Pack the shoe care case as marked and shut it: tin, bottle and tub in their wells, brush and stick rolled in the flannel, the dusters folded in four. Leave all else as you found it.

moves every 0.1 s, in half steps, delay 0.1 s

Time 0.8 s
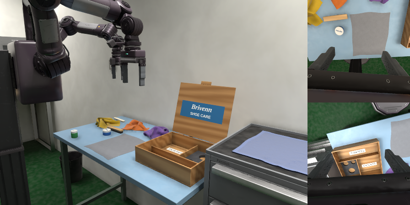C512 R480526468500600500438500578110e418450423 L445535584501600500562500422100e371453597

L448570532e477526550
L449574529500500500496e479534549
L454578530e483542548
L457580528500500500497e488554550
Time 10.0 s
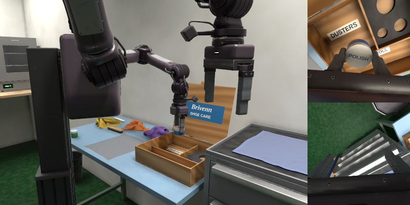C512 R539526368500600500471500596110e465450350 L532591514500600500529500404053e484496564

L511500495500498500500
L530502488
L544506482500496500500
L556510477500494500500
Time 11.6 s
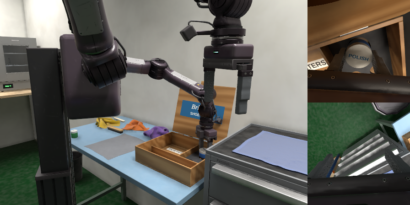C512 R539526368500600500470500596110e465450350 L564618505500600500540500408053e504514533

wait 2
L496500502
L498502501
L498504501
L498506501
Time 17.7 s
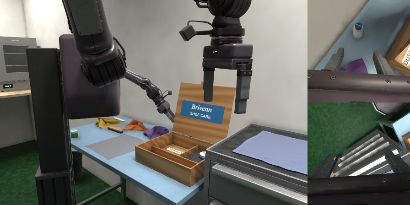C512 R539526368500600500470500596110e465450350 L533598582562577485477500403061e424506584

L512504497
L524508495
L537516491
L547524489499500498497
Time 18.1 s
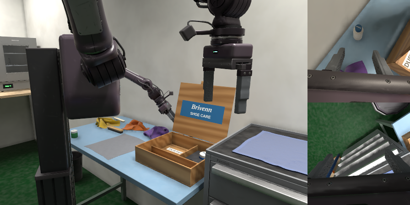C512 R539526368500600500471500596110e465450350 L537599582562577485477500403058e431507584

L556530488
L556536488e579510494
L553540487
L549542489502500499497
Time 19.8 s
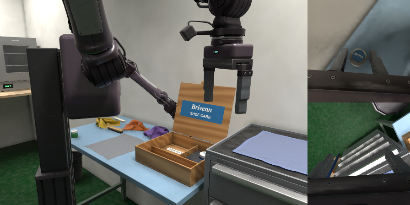C512 R539526368500600500471500596110e465450350 L560619577563576485476500403043e459516579

L497498499500500500494
L497498499500500500494
L497498499500500500494
L497498499500500500494
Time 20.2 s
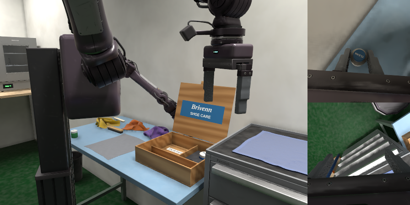C512 R539526368500600500471500596110e465450350 L560619577563576485476500403033e458516579

hold
hold
L500498500500500500494
hold
hold
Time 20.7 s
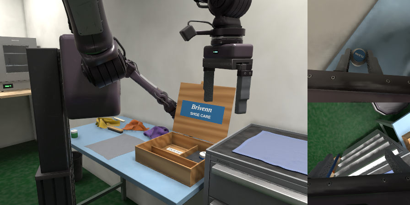C512 R539526368500600500471500596110e465450350 L560619577563577485476500403032e459516579

L497498499
L496496500
L494480500
L487462505
L471450514
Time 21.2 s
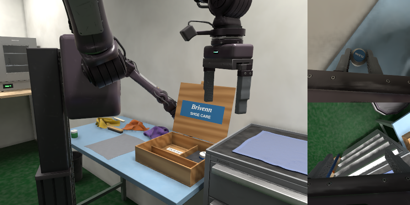C512 R539526368500600500471500596110e465450350 L559615577563577485477500403032e456514580

L454446521
L436448524e436468517
L425454522
L420456511
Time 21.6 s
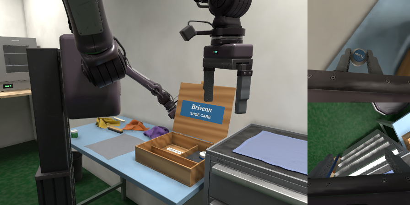C512 R539526368500600500471500596110e465450350 L548605582563576485477500403032e445508583

L417456497
L417458482
L419464470
L426472455500502500500
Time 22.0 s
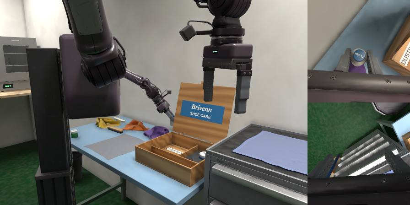C512 R539525368500600500471500596110e465450350 L528595579563576485477500403032e417506583

L434478443500506500500
L450484425500510500500
L467490414500514500500
L484492407500514500500
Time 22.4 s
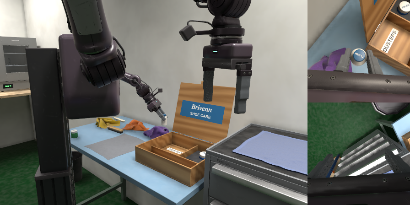C512 R539525368500600500471500596110e465450350 L517591563562576481470500405032e405507579

L491494404500514500500
L501494402500514500500
L509494406498514501500
L517496409498512501500
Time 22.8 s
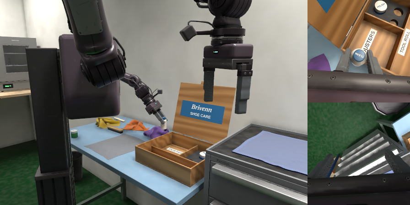C512 R539526368500600500471500596110e465450350 L517590545559577475461500408032e408507580

L524500410500508500500
L532504414
L539506415
L540510417e614500504
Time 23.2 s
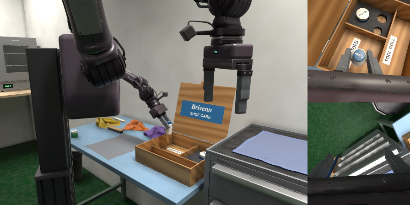C512 R539526368500600500471500596110e465450350 L525591523558577472457500410032e429507584

L541514421499500498500
L545518426
L548522427
L550530432
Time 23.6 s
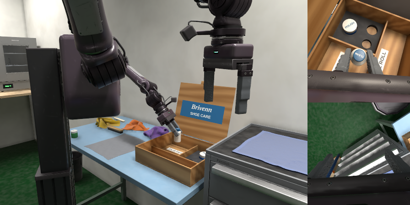C512 R539526368500600500471500596110e465450350 L535596506558576472457500410032e454510581

L547540440
L536550455e573528462
L522554474
L513546488
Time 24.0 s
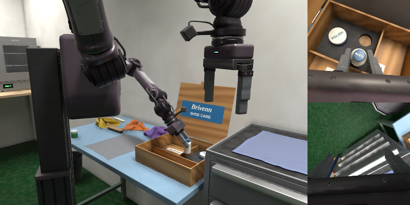C512 R539526368500600500471500596110e465450350 L544607495558576472457500410032e470516574

L507532495
L502516499
hold
L496498502
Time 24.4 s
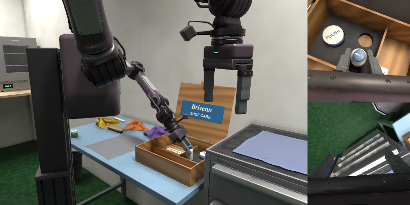C512 R539526368500600500470500596110e465450350 L546612494558576472457500410032e472519572

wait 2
L496500502
L496504502
L497508503
L496508502
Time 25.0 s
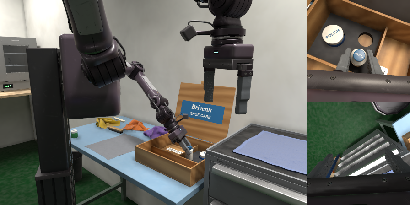C512 R539526368500600500471500596110e465450350 L545612494558576472457500410032e472519572

L496508502
L496510502
L498510501
L496510502501500502500
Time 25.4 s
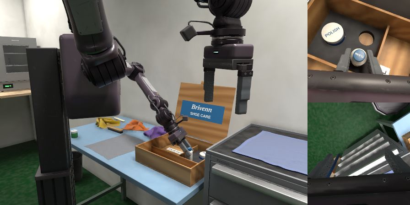C512 R539526368500600500471500596110e465450350 L545615495558576472457500410032e472521571

L496510502
L496510502
L496508502
L498504501
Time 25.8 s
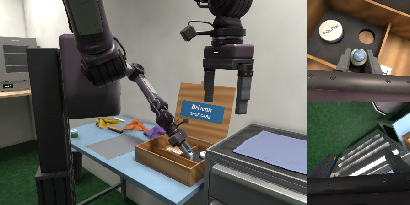C512 R539526368500600500471500596110e465450350 L545617494558577472457500410032e473522571

L498504501
Le507498497
L498498501
hold
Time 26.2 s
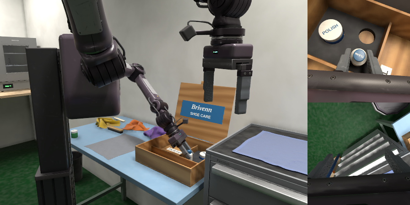C512 R539526368500600500470500596110e465450350 L545617494558577472457500410032e473522571

hold
hold
hold
hold
L498500501499500498511
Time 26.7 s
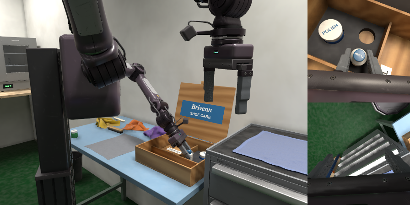C512 R539526368500600500471500596110e465450350 L545617494558577472457500410032e473522571

hold
L497500503500500500500
hold
hold
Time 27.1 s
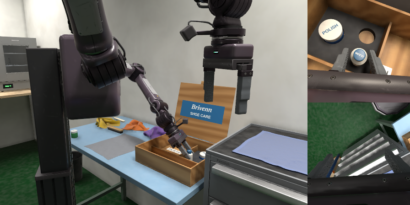C512 R539526368500600500471500596110e465450350 L545617495558576472457500410043e473522571

L498498501
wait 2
L489482505
L478464509501500502503
L467446515502496504500
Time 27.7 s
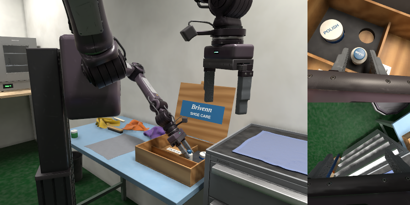C512 R539526368500600500471500596110e465450350 L544615495558577472457500410043e472521571

L461436520503490507505
L454430525505486513500
L447426530507482517500
L441440541506478521500e481456512
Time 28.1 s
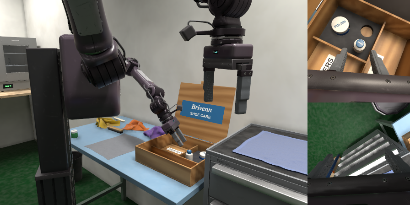C512 R539526368500600500471500596110e465450350 L533598501553583481466500406048e464512578

L437456553506476521504e476462514
L433470564504476520500e456472518
L428480572501476519500e435478522
L427486575500478517500
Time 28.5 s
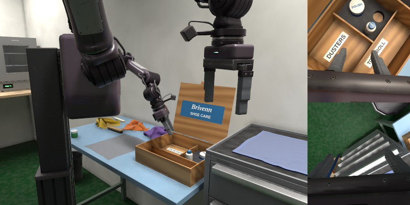C512 R539526368500600500470500596110e465450350 L519591514543590491484498401052e453505582

L427490575500478517504
L429492574500480517500
L429494574502480516500
L429494574502480516500
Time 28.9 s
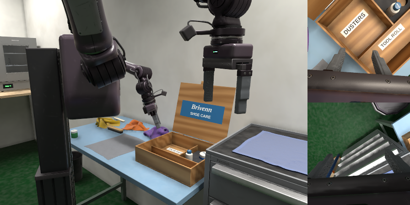C512 R539526368500600500471500596110e465450350 L503589530532595498500498400056e432504584

L430494572500480515503
L429496570500480515500
L427498571502480516500
L425500571502480514500
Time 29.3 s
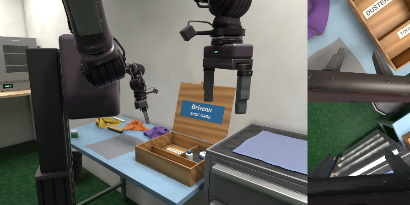C512 R539526368500600500471500596110e465450350 L488588546521598502515499401059e411506581

L426500567498480512500
L424500563497478508500
L423500561499478507503e419486455
Re504498498 L423500559499480507500e431462452
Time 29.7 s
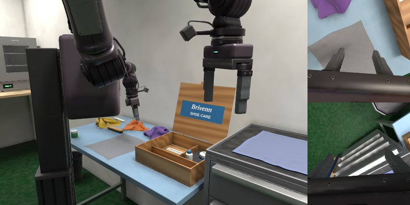C512 R539526368500600500471500596110e465450350 L473588559515599503529498404059e395507574

L419500556498480505500e438448449
L419500555498478505500
L418498553498478505500
L417500551498480505500
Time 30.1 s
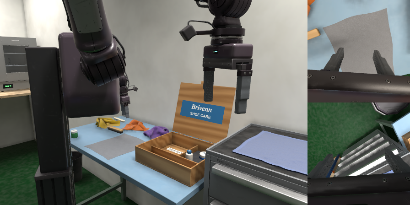C512 R539526368500600500471500596110e466449349 L455588572510599503544498410062e380498562

L414500550498480505500e471464456
L414500548499478507500e478462461
L413498546499478507500
L413498542498478505500
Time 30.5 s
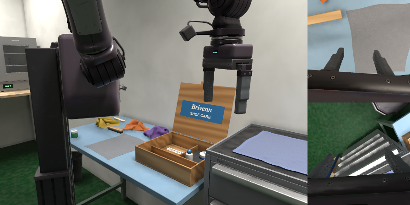C512 R539526368500600500471500596110e466450350 L436588583505600502559499419062e373492552

L410500539496476506500
L408500535498476505500
L407502531498478505500e484496472
L405506521499480503500
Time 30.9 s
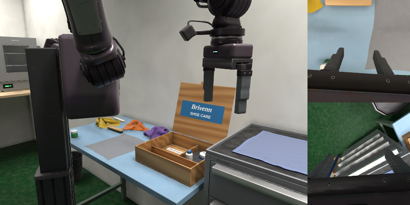C512 R539526368500600500471500596110e466450350 L414588592500600500573500432062e368488543

L406510512500482500500
L406516502500484500500
L406520493500486500500e508446482
L408522486501486502500e530412501
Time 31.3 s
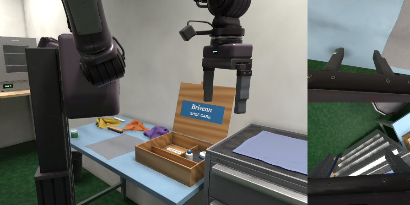C512 R539525368500600500471500596110e466450350 L393592593501600499581499442062e367483537

L411522482501486502500e530428505
L419520481502488499500e517462500
L430518481502490499500e511480500
L446514485500492500500e509486505
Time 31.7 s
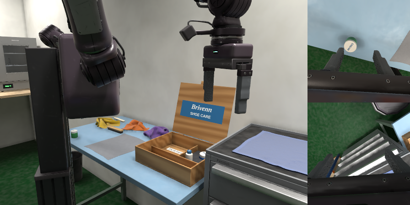C512 R539526368500600500470500596110e466450350 L375597590500600500587500450062e371472537

L463508489500494500500e510488509
L483504494e507492508
Le503498503
hold
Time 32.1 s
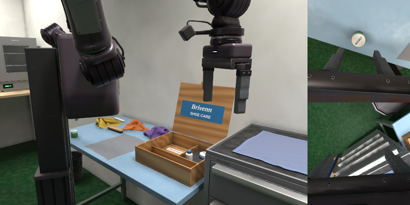C512 R539526368500600500471500596110e466450350 L369598588500600500588500452062e373470539

hold
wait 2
L501500497
hold
L502500499
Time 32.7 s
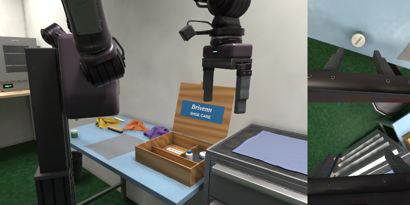C512 R539525368500600500471500596110e466450350 L370598588500600500588500452062e373471539

hold
hold
hold
L500514500e506502515
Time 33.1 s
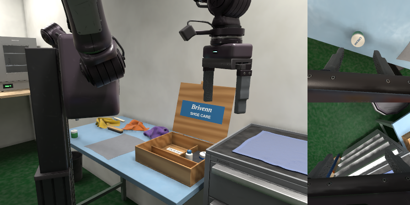C512 R539525368500600500471500596110e466450350 L370598588500600500588500452062e373471539

L498532501500500500497e513508532
L496550502e517518547
L497564503e511536547
L496572502e503548540
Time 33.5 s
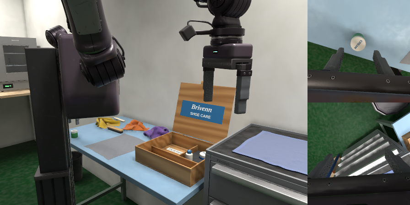C512 R539525368500600500471500596110e466450350 L370607588500600500588500452060e375473545

L498570501501500502495e499550530
L500550500
L501530497
L499512498
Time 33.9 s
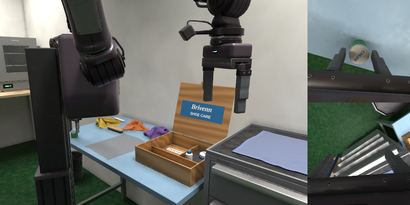C512 R539525369500600500471500596110e466450350 L370621589500600500588500452054e375484553

L499502498
hold
hold
L500498500500500500493
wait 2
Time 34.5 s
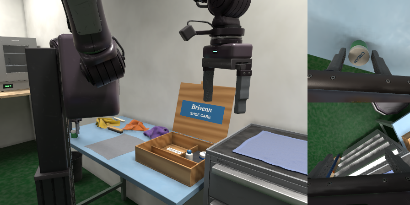C512 R539525368500600500471500596110e466450350 L369621589499600500588500452054e376485553

L499500498
L499500498500500500493
hold
L499498498500500500493
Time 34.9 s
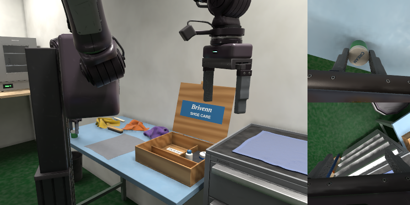C512 R539525368500600500471500596110e466450350 L369621589499600500588500452041e376485553

hold
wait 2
L500498500500500500493
L500496500500500500504
L499480498
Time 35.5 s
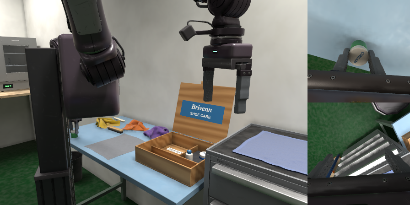C512 R539525368500600500471500596110e466450350 L369621589499600500588500452039e376484553

L501458497
L504434498500502500500
L512420497500506500500
L540424499502512499500e524436484
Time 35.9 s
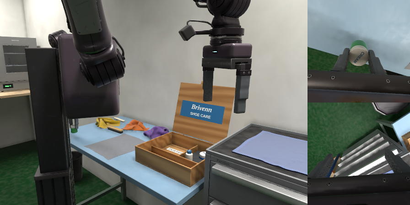C512 R539525368500600500471500596110e466450350 L371608589499600500587501450039e377474548

L574440500501516497500e537440500
L593456501499516498500e532458504
L601468500500516500500
L602474495500516500500
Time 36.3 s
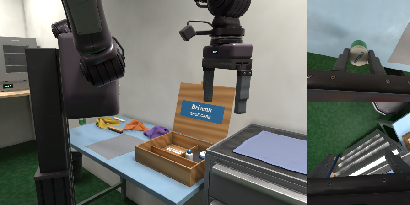C512 R539526368500600500471500596110e466450350 L387598589500600500581500441039e382465548

L599478490499514498500
L599482484499514498500
L598484475500518500500
L597486467500520500500
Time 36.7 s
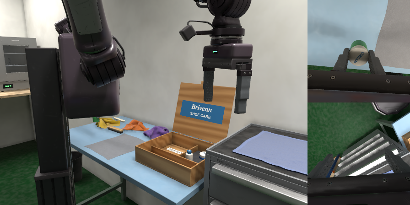C512 R539526368500600500471500596110e466450350 L412593586500600500572500431039e387462551

L597490463500520500500
L594492460500518500500
L592492456499518498500
L592492454499518498500
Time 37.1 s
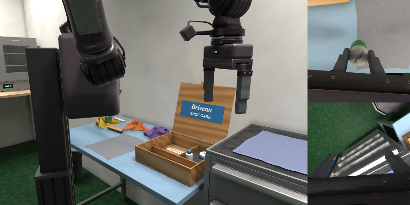C512 R539526368500600500471500596110e466450350 L432591578500600500562501422039e389463555

L593494452500518500500
L589494449500518500500
L589494447500520500500
L588496445500518500500
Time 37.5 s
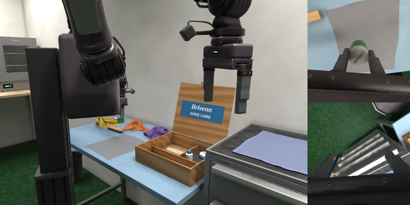C512 R539526368500600500471500596110e466450350 L452590568500600500551501414039e395471565

L587496443499518498500
L586498441499518498500
L579498444500518500500
L551498462500512500500
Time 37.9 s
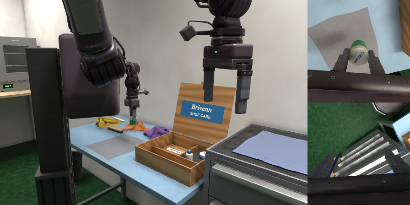C512 R539526368500600500471500596110e466450350 L474589554500600500536500407039e411496580

L522498480
L509498490500502500500
L505498491
L507500491500502500500
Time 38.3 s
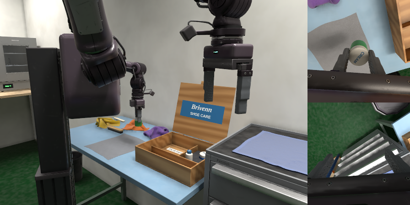C512 R539526368500600500470500596110e465450350 L478589550500600500534500406039e415503582

L511500491
L512500493502502499500
L511500489499502498500e515514505
L507500486e515506505
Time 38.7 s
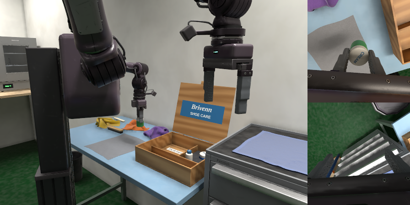C512 R539526368500600500471500596110e465450350 L481590549500600500532500405039e418507583

Re502502499 L508498488500502500500e521498504
L508498493500504500500e524496505
L510496494e526494505
L510496494500502500500e523496504
